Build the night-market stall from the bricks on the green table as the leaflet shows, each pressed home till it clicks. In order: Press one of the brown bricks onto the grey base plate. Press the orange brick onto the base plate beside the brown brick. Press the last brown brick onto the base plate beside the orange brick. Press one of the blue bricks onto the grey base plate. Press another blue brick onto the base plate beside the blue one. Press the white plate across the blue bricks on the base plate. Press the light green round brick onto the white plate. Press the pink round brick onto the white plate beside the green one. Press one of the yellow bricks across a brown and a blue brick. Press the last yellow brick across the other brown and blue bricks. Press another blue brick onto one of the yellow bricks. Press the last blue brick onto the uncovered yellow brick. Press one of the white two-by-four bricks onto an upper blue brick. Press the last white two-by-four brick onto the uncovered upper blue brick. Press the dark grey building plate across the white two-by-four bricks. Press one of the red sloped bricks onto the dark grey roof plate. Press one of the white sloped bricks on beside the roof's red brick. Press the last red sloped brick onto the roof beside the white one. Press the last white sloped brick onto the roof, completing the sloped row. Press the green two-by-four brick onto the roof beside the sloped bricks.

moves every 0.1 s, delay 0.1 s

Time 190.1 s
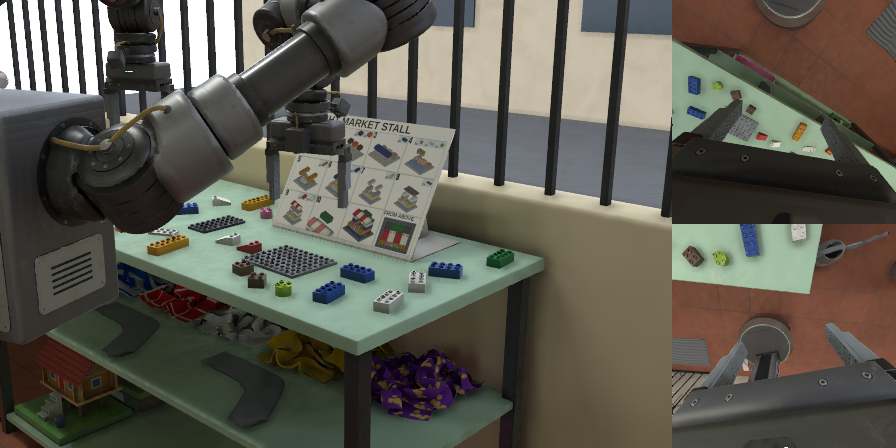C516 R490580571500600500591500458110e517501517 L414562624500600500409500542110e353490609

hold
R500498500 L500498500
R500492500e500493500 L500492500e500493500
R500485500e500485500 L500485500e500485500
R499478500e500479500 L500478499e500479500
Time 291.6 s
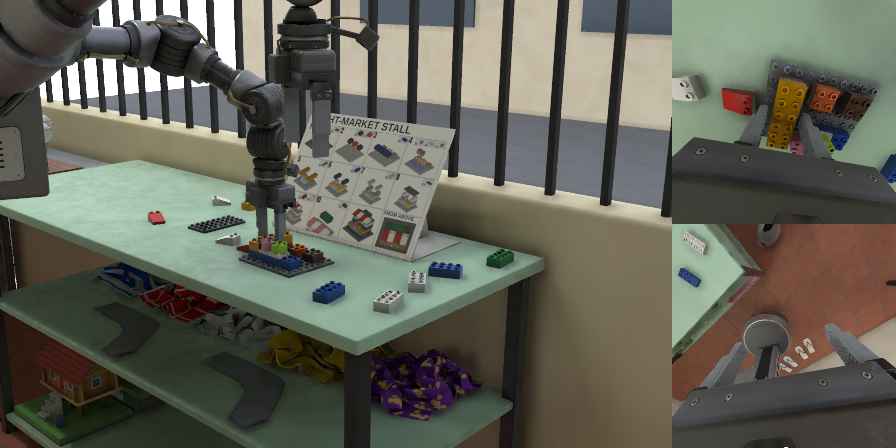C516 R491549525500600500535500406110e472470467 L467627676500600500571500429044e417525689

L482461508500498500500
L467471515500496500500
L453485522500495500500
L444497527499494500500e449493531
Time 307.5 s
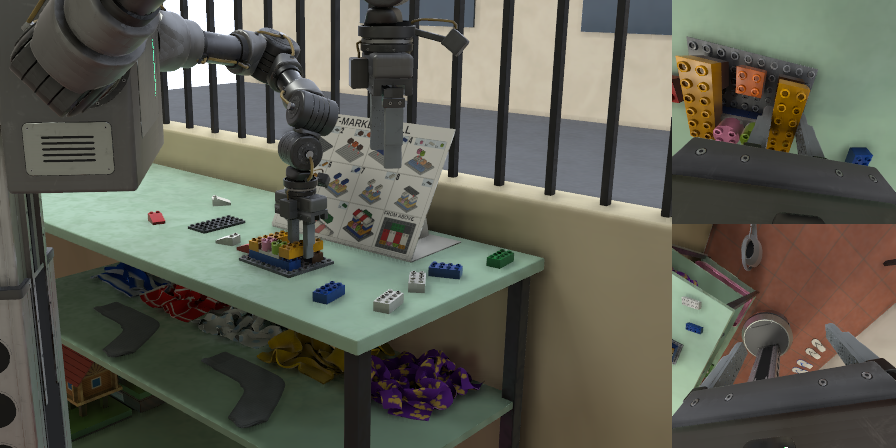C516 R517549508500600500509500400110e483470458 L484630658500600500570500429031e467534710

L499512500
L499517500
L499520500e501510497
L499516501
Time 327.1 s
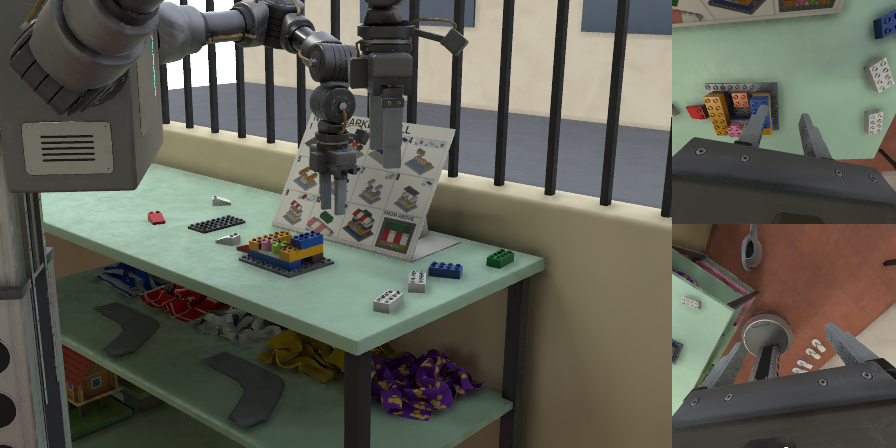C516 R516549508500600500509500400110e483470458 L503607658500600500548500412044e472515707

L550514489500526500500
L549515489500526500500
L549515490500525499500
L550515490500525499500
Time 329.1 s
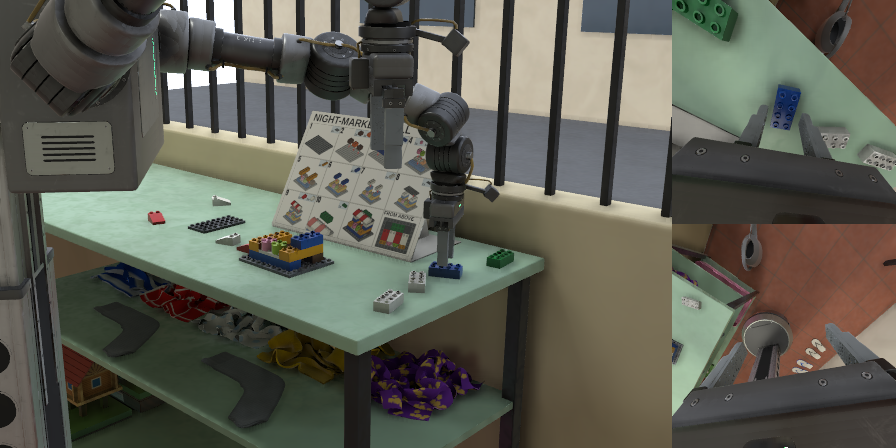C516 R517549508500600500509500400110e483470458 L557630646500600500467500405044e500533652

L500514500
L500508500
L500503500
hold
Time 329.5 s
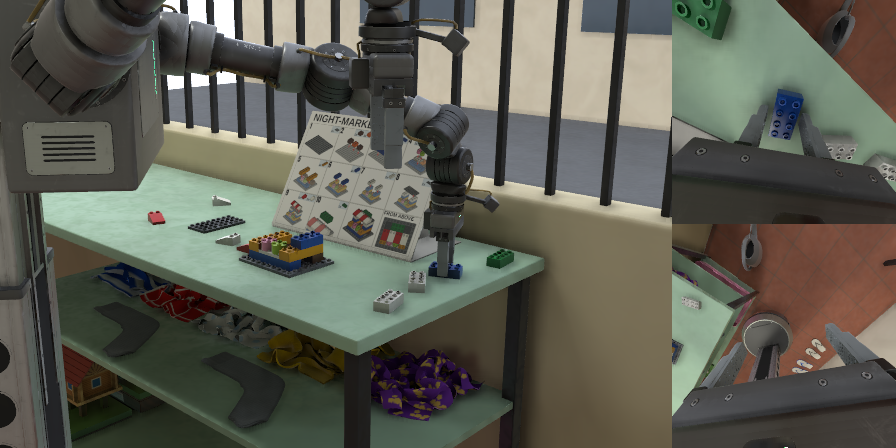C516 R517549508500600500509500400110e483470458 L556635646500600500467500405044e500538649

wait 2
L500500500500500500460
L500500500500500500460
L500500500500500500460
L500499500500500500460
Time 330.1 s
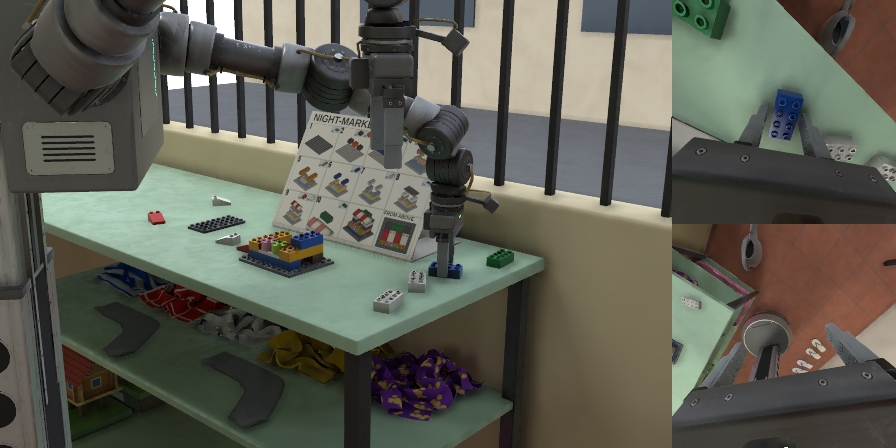C516 R517549508500600500509500400110e483470458 L556635646500600500467500405042e500538649

L500500500500500500469
L500500500
L499494500
L497483501500499500500
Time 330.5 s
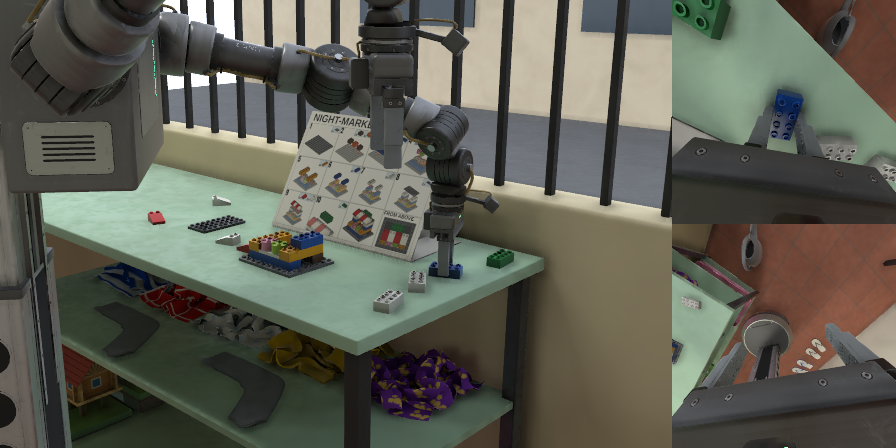C516 R517549508500600500509500400110e483470458 L556634646500600500467500405031e500538649

L488473505500495500500
L475467510499491500500
L462468515499486500500
L452476518499483500500
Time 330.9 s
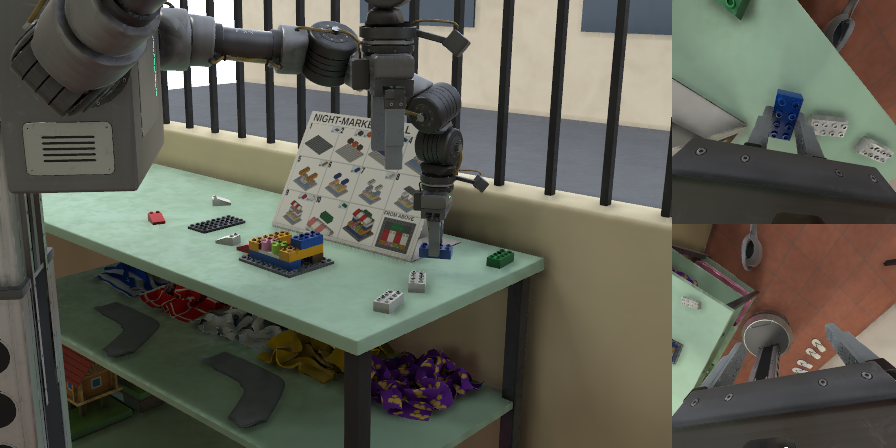C516 R517549508500600500509500400110e483470458 L550624648500600500476500403031e498528663

L448484520500481501500
L447490520500480501500
L446492520500480501500e469493547
L445493520499480501500
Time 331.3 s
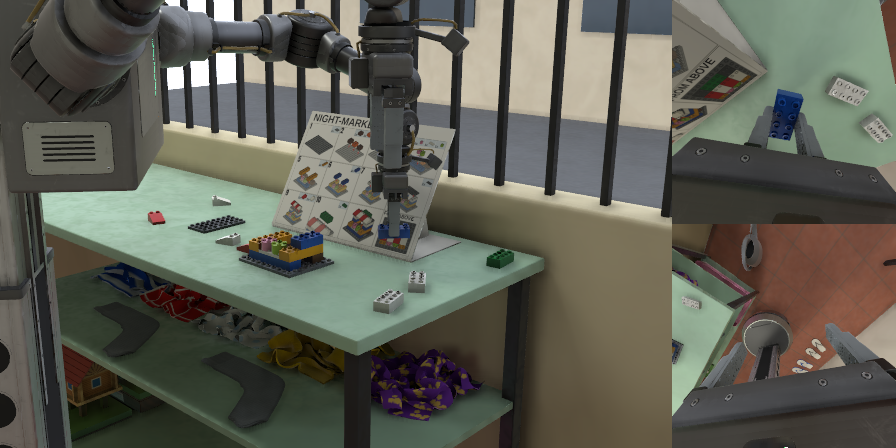C516 R517549508500600500509500400110e483470458 L528617657501600500504500400031e487522689

L444493520499480501500
L445493520500480501500
L444493521500480501500
Re500500500 L446493520500480501500e462496531
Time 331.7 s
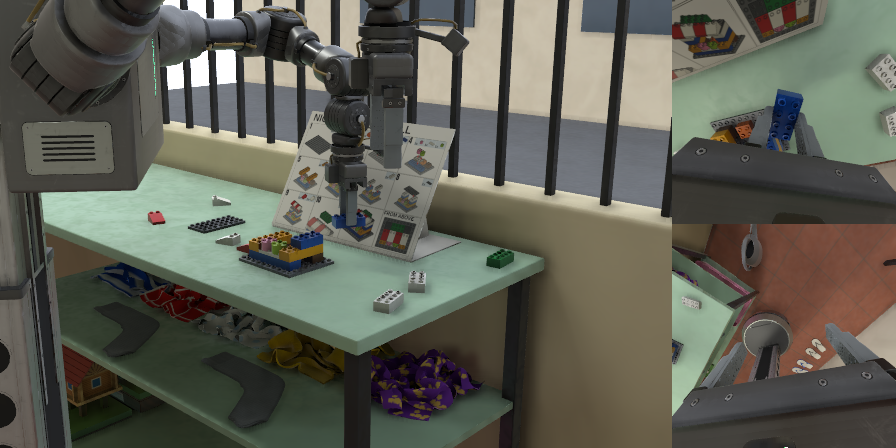C516 R516549508500600500509500400110e483470458 L505614665501600500532500405031e472521707

L445494520500480501500e461494529
L445496520500480501500e459496527
L447501520500481501500e458501524
L453508518500483501500e460505521
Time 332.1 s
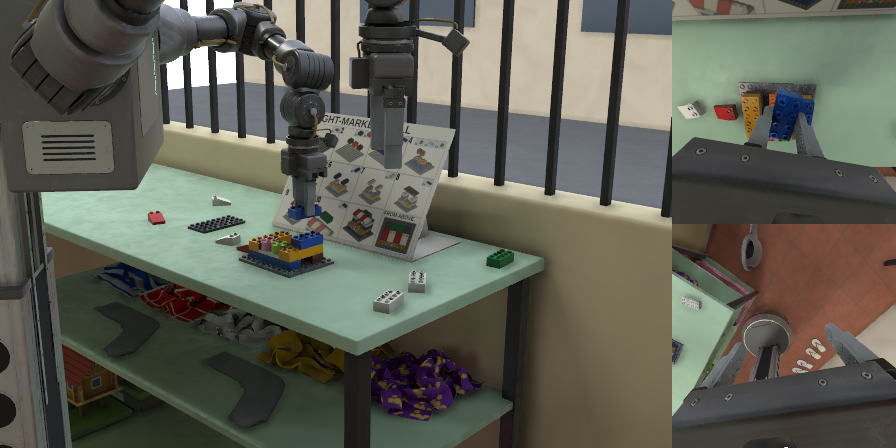C516 R517549508500600500509500400110e483470458 L482612674501600500558500419031e455519719

L465514513500487501500
L480520507500493501500
L493517502500497501500
L498509501
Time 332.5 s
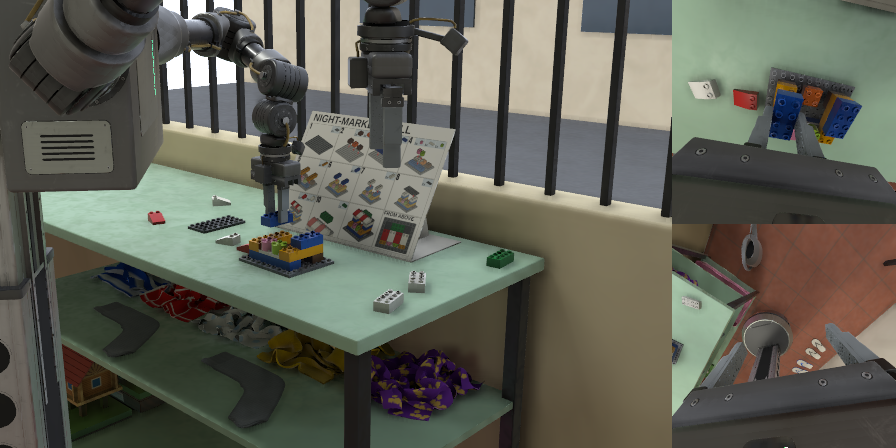C516 R516549508500600500509500400110e483470458 L470618678500600500570500429031e443522725

L500502500
hold
hold
hold
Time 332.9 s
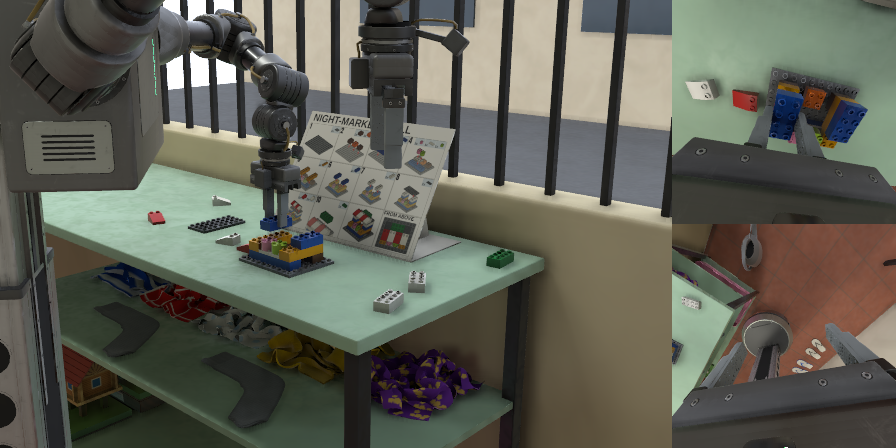C516 R516549508500600500509500400110e483470458 L469619678499600500571501429031e442524725

L500504500
L500508500
L500508500
L500506500
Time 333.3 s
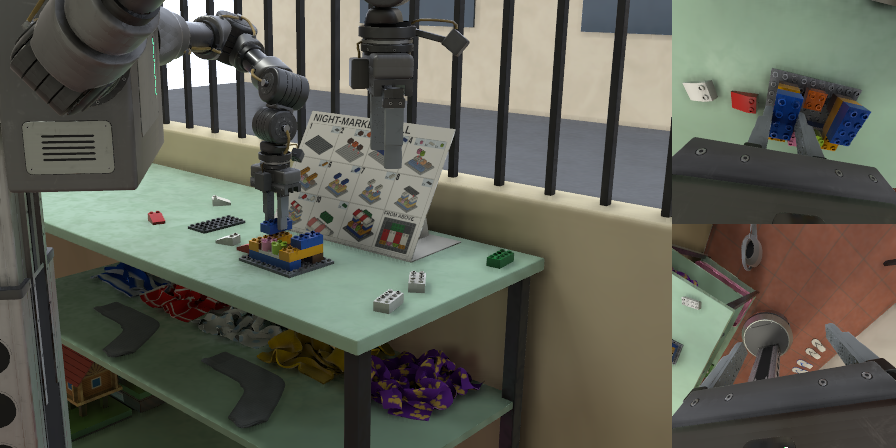C516 R517549508500600500509500400110e483470458 L470621678499600500571501429031e443525725

L500504500
L500503499500500499500
L500502499
L499502500
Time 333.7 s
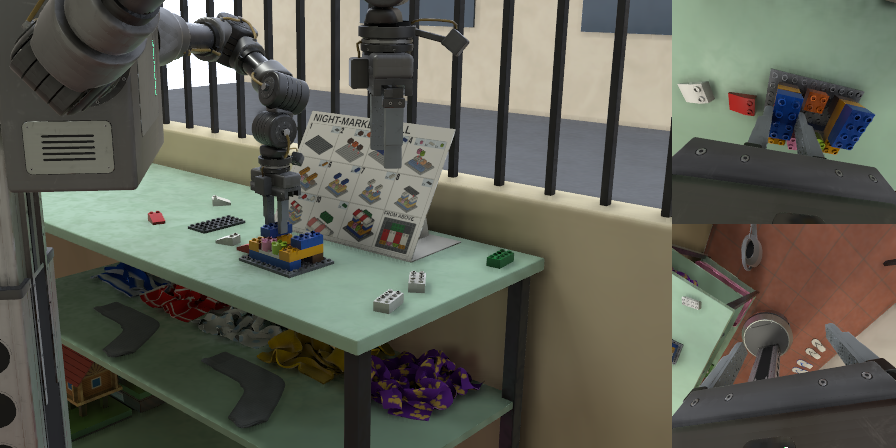C516 R517549508500600500509500400110e483470458 L470623678500600500571500429031e443526725

hold
hold
L499507500
L499512500
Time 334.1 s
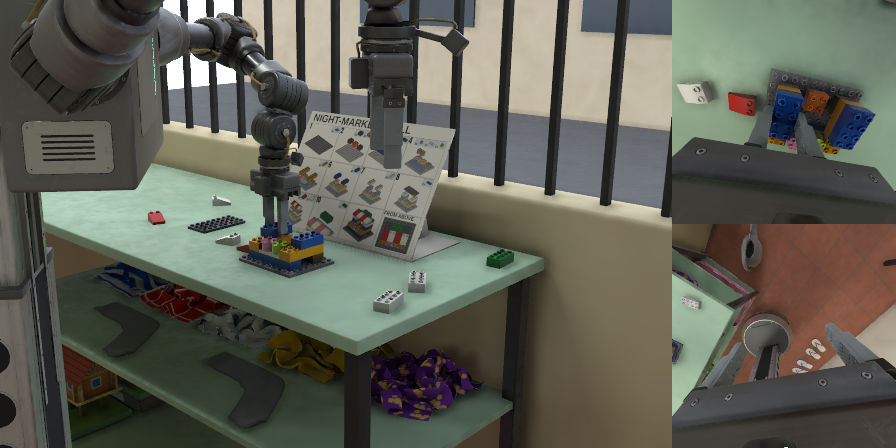C516 R517549508500600500509500400110e483470458 L470623678500600500571500429031e443526725

L499516500
L499517500
L499517500
L499513501
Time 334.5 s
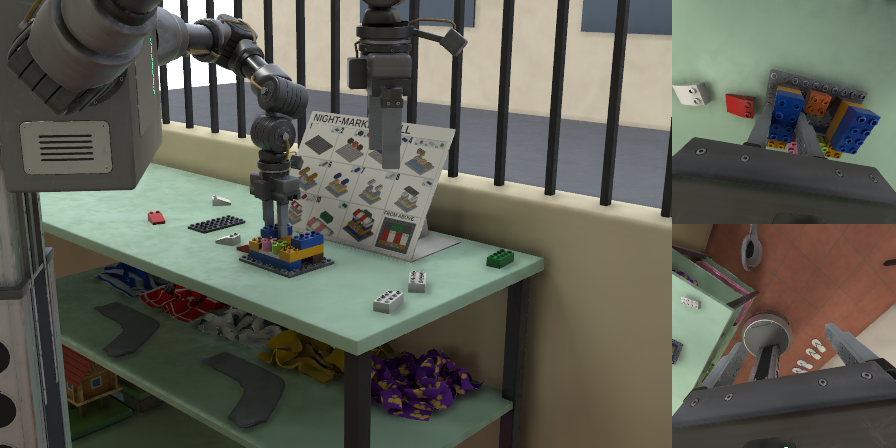C516 R516549508500600500509500400110e483470457 L469626678501600501571500429032e443527725

L500503501
L500495501
L500493501
hold
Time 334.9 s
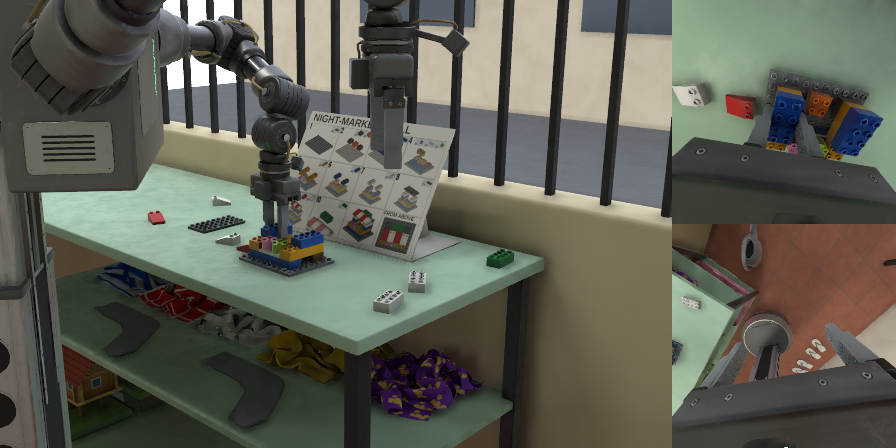C516 R517549509500600500509500400110e483470458 L470625679500600500571500429031e443527725

hold
hold
hold
hold
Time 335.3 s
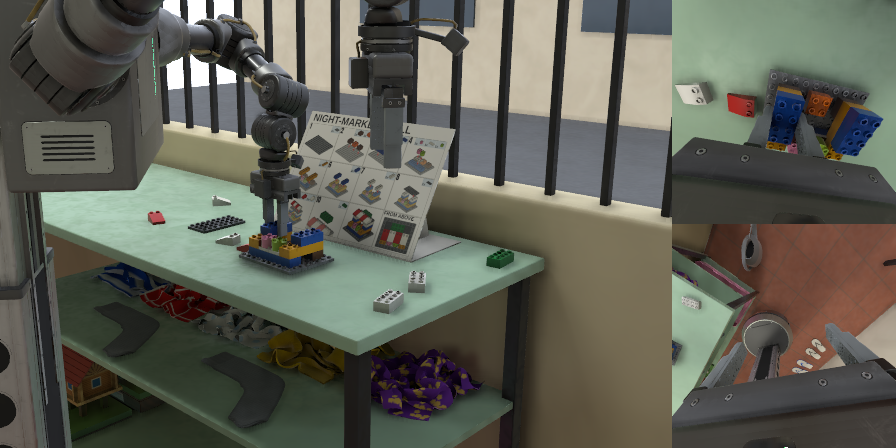C516 R517549508500600500509500400110e483470458 L469624678500600500571500429031e443527725

hold
hold
L499502499
L500504499
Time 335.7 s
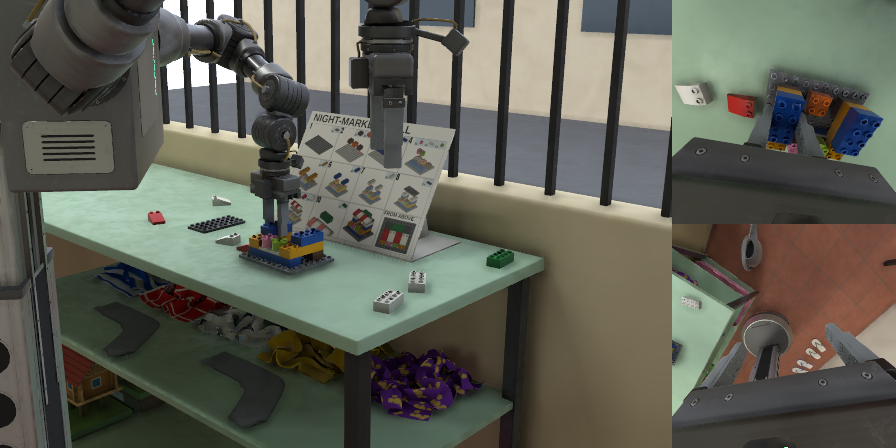C516 R517549508500600500509500400110e483470458 L470625678500600500571500429031e443527725

L500503500
hold
hold
hold
